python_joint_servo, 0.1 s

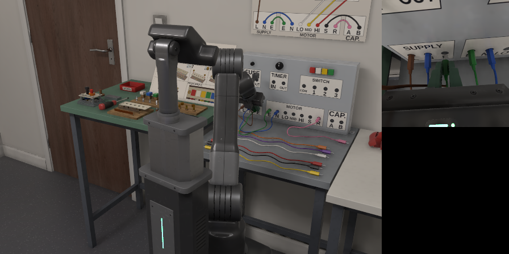R joints -32 35 78 -33 30 46, 691 259 66, 68 11 -72, 15 -99 0, 12. Torso joints 217. Base. Camera -795 -580 671, 71 59 -38, 63 -78 -2
arm.servo_j([-0.559, 0.602, 1.362, -0.569, 0.527, 0.807])
arm.gripper.move(0.012)
torso.move(0.217)
base.move(0.000, 0.000, 0.000)

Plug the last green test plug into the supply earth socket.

arm.servo_j([-0.554, 0.617, 1.340, -0.559, 0.531, 0.793])
arm.gripper.move(0.000)
